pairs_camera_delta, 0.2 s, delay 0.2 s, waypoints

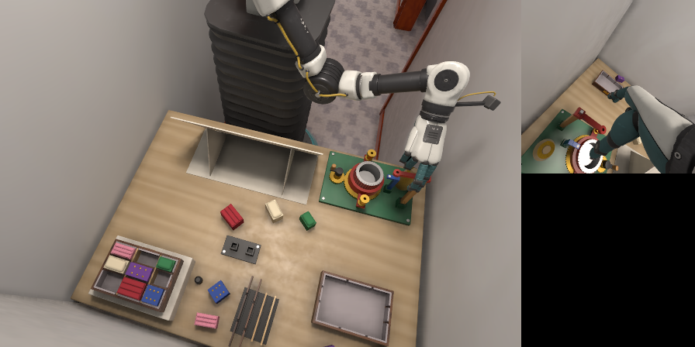R 390 -17 783, 1 46 89, -24 86 -45, 96, tips 15 -13 123, 24 106 124, 6 106 125, -10 40 66, -22 39 59. Base. Camera 953, -1 -44 -90

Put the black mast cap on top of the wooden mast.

position x=-13 y=+30 z=-21 grip=-6 thumb thumb_x=+0 thumb_y=+9 thumb_z=+3 index index_x=+0 index_y=-8 index_z=+2 middle middle_x=+0 middle_y=-7 middle_z=+0 ring ring_x=+0 ring_y=-1 ring_z=-1 little little_x=+0 little_y=+0 little_z=+0 | base forward=+0 left=+0 turn_left=+0.0
